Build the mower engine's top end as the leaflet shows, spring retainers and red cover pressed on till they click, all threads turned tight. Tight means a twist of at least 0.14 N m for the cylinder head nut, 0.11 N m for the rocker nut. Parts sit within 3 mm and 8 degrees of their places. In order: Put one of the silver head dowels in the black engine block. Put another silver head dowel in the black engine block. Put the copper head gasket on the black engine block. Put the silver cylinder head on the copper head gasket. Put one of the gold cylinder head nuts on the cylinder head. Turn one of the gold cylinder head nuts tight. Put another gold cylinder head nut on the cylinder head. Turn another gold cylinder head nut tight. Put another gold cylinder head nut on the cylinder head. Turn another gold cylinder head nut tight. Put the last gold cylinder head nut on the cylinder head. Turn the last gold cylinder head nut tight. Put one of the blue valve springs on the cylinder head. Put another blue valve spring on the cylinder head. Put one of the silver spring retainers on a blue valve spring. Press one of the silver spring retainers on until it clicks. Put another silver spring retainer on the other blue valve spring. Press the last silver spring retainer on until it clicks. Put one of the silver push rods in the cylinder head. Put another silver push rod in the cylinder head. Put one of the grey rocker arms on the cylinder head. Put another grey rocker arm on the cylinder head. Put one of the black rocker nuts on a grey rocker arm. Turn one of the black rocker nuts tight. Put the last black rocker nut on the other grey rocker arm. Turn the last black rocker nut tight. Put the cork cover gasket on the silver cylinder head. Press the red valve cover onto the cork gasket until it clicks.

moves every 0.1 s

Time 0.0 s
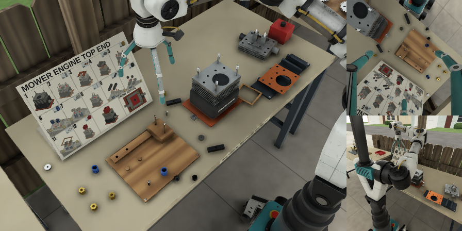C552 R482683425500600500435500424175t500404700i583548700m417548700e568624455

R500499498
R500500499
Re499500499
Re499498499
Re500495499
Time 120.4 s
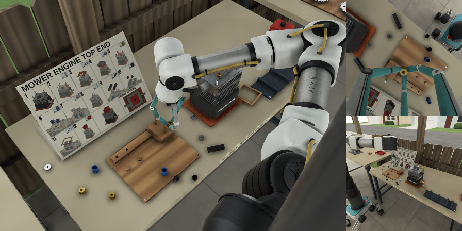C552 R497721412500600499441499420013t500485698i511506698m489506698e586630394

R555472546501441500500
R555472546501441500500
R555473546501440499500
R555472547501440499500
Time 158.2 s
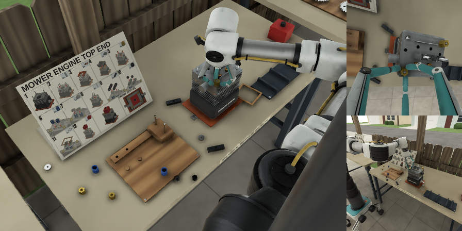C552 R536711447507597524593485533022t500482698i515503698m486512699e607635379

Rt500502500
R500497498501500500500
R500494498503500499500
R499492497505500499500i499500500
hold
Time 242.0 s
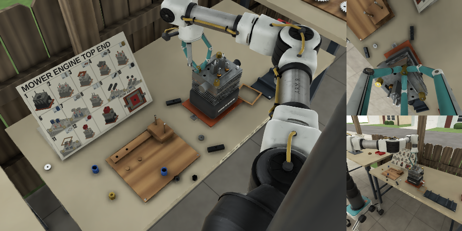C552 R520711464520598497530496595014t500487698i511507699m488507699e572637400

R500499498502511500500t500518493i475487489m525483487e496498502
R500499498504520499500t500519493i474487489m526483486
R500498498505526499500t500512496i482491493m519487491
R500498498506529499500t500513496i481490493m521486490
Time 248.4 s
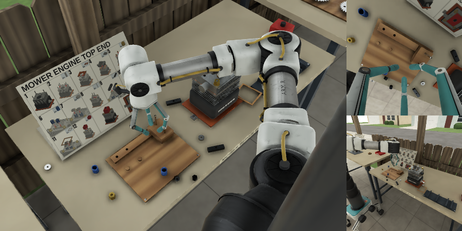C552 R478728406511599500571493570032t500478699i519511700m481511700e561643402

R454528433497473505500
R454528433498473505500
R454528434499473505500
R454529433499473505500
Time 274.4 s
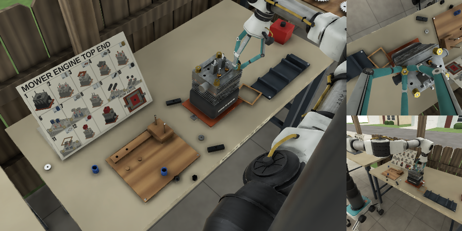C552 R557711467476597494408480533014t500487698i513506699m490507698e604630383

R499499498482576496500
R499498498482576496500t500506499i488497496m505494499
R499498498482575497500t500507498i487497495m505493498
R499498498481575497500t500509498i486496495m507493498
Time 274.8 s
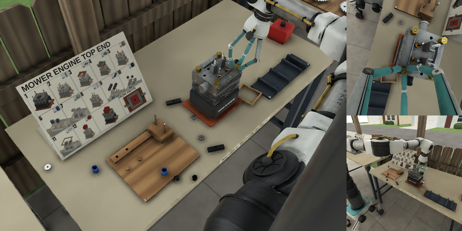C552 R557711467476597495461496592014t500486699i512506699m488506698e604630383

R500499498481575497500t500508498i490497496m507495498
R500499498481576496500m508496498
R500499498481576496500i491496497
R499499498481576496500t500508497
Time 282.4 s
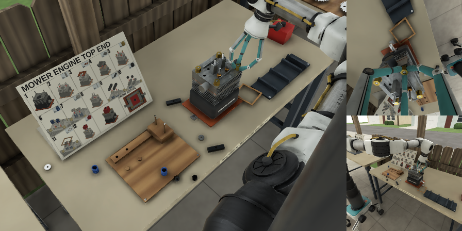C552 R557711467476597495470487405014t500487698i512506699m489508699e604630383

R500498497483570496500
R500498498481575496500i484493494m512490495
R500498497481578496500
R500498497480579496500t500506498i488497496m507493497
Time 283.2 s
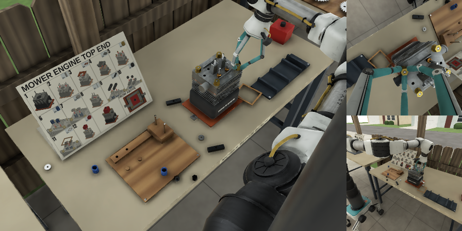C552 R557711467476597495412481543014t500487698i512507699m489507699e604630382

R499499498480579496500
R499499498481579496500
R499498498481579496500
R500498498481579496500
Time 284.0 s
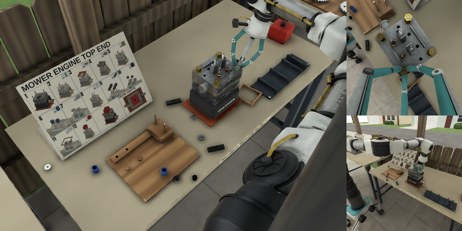C552 R557711467476597494538515591014t500486699i511507699m489507698e604630382

Ri489496496
Ri490497497
hold
hold
Rm507493498
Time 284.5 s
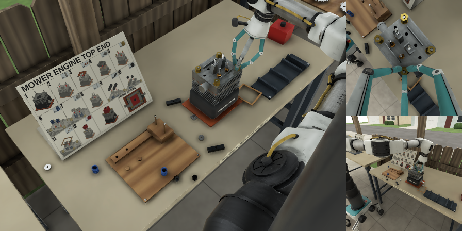C552 R557711467476597495542515589014t500486699i511507699m489507698e604629382

R499499498499505500500t500512496i484493494m512490495
R499499498496514500500t500516494i479490491m518486492
R499499498494522499500t500514495i481492493m516488494
R499499498493528499500t500516494i479490491m519486492
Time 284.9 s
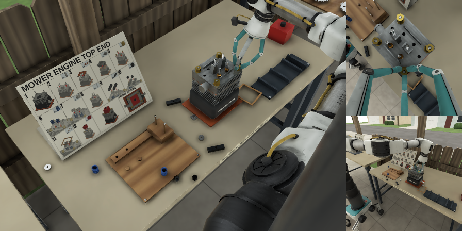C552 R557711467476597494552518584014t500487699i511507699m489507698e604630382

R499498498493530499500t500518493i477489490m521484490
R500498498493531499500t500521492i474487489m524483489
R500498498492531499500
R500498498492531499500
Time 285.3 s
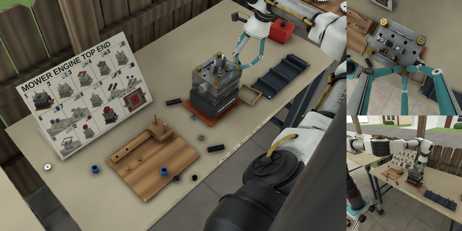C552 R557711467476597495576522561013t500487699i511506698m490507698e604629382

R499498498492531499500i473488488m522482489
R499498498492531499500
R499498498492531498500i473490488m520481489
R499498498492531498500
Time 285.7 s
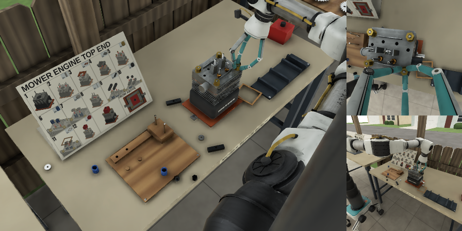C552 R557711467476597494592525531013t500487699i512505698m491508698e604629382

R499498498494526499500i472492488m519480489
R500498498496517499500
R500498499498509500500i470494489m517477490
hold
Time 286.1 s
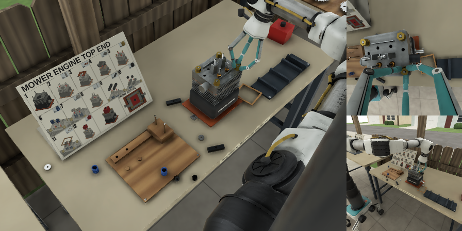C552 R557711466476597495597524509013t500487699i513504698m492509698e604629382

Rt500521491i469495489m516476490
hold
Ri469496489m516475489
Rt500511496i485497495m509489495
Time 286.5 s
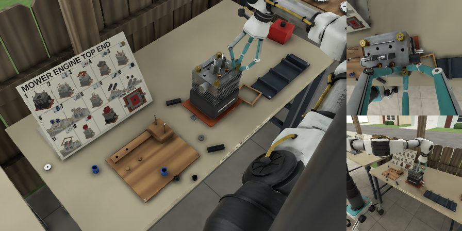C552 R557711467476597494597524508013t500487698i513504698m492509698e604629382

Rt500500501i500499500m501500500
Rt500499500i501500500m499500500
Rt500498500i501501500m499500500
Rt500498499i501501500m498500500
Rt500498500i502502500m498500500
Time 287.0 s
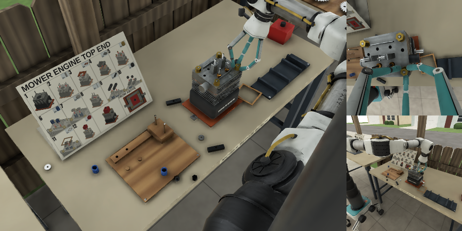C552 R557711467476597494597524508019t500484699i515505698m489511699e604629383

Rt500497500i503502500m497501500
Rt500498500i502501500
Rt500498500i501501500m497500500
Ri501502500m497499500
R500497498500500501500t500498501i501503501m496499501
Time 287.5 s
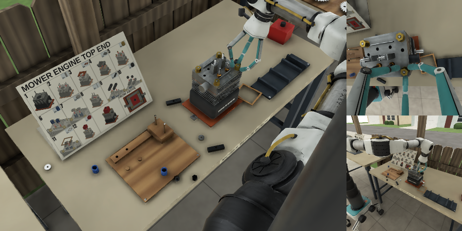C552 R557711467476597494597524508025t500481699i517507698m485512699e604629383

R501494498500500504500m497499501
R501492498499500505500
Ri500501500
hold
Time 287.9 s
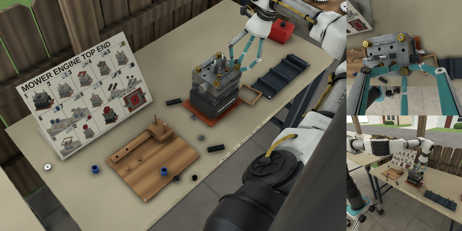C552 R557709467472596494596528508028t500479700i518510699m483511700e604629382

hold
hold
R499483497
R496469493501498499500t500498500i502501500m497501500e502502499
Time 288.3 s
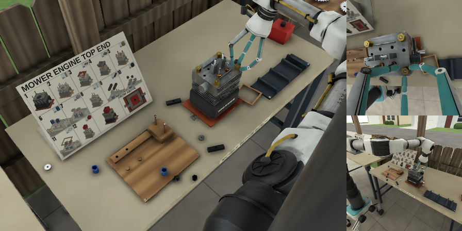C552 R556709467472596493595529507029t500479700i518510699m483511700e604629382

R484462478503493498500t500497500
R470465461505486497500i502501500
R457479446507480496500
R449494437507477495500
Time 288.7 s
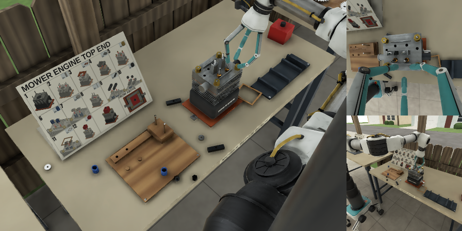C552 R550699458475597495595525520034t500476700i520511699m480512700e608625378

R446511434507476495500
R447524434506475495500
R448533436505476496500
R449538437504476496500
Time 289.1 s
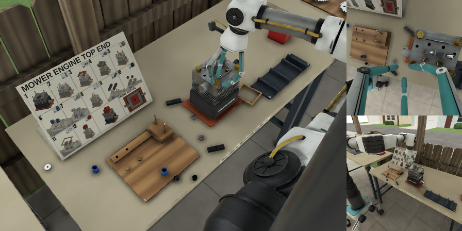C552 R534704439482598497588517545034t500476700i520511699m480512700e611622375

R450540437504476496500
R449540437504476496500
R449540437504476495500
R450540437504476495500
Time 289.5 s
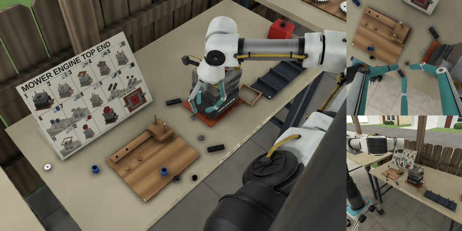C552 R519717420488599497574511567034t500476700i520511699m480512700e607626379

R450540438504476495500
R450540438503476495500
R449540438503477495500
R450539439502477495500
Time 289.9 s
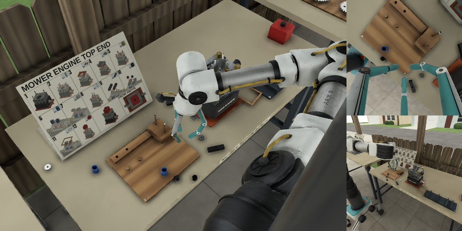C552 R504730401495600499555504584034t500476700i520511699m480512700e596640388

R455535444502479495500e453554521
R462529452502482496500
R474519467501488498500
hold
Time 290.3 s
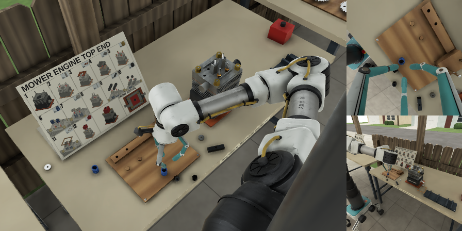C552 R492740386500600500537500593034t500476700i520511699m480512700e582656394

R494503492
R499500496500499500500
hold
hold
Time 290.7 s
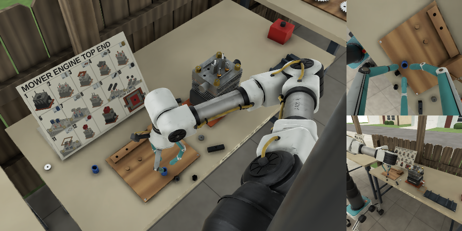C552 R490741384500600500535500594034t500476700i520511699m480512700e580657394

R499512499e500500498
R498523499
R498531499
R499529499
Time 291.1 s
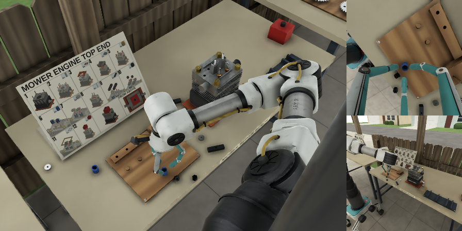C552 R490747384500600500535500594034t500476700i520511699m480512700e579659394

R500520499
hold
hold
hold
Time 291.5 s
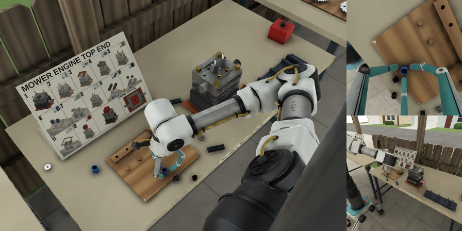C552 R490752384500600500535500594034t500476700i520511699m480512700e579661393

hold
Rt500504500i498499500m503499500
Rt500506500i493496500m505497500
Rt500506500i492495500
Rt500506500i496498500m504497500
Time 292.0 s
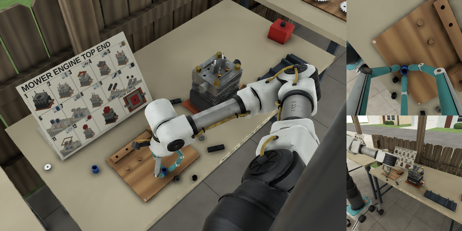C552 R490752384500600500535500594023t500482700i515508699m484509700e579661393

Rt500505500i497498500m505497500
Rt500505498i495498498m506497498
Rt500508497i489494496m511494496
Rt500509496i487493495m512493495
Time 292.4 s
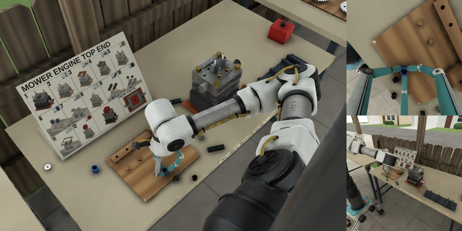C552 R490752384500600500535500594018t500485699i513507699m486508699e579661393

R500497499
R500488499t500505498i492496497m507495497
R500479499
R500480498t500505499m508495497
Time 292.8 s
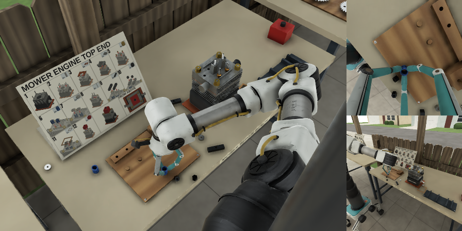C552 R490750384500600500535500594017t500485699i512507699m486508699e579660393

R500487498
hold
hold
hold
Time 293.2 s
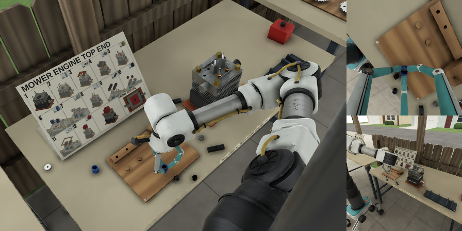C552 R490747384500600500535500594017t500485699i512507699m486508699e579659394

hold
R508490509500487500500
R516480521500473500500
R525470534500458500500
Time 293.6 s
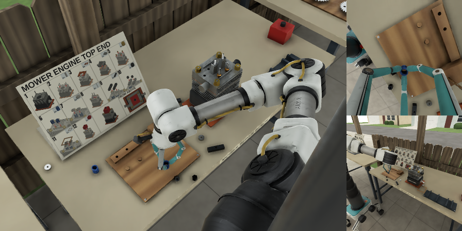C552 R492744388500600500520500598017t500485699i512507699m486508699e581656394

R531465540500449500500
R533462544500444500500t500506498i492494497m509495497
R534460546500442500500t500507498i491494497m511494496
R535460546500441500500t500508497i489493496m512493495
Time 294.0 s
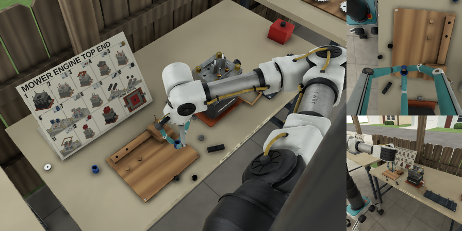C552 R502732402500600500462500593017t500485699i513507699m487508699e591644391

R535460547500441500500i489494496
R535460546500441500500
R534459546500441500500m511494496
R534459546500440500500
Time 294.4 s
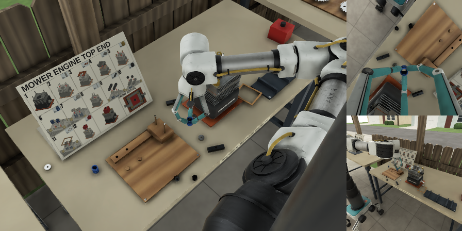C552 R513721417500600500415500553017t500485699i513507699m487508699e598635387

R535459546501440500500
R535460546501440500500
R535461546501440501500
R535461546501441500500
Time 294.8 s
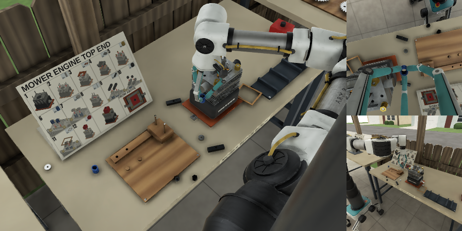C552 R523709432499600500400499492017t500485699i513507699m487508699e602630384

R535463546501441500500t500508498i488494496m510493496
R535465546501441500500
R535467546501440500500
R535469546501440500500
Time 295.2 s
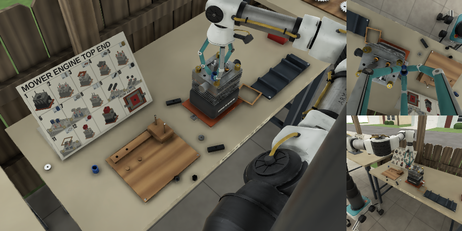C552 R534698447498600499425498434017t500485699i512507699m487507699e603629383

R535472545501440500500
R533477544501443500500
R530485540501447500500
R523499529501460500500
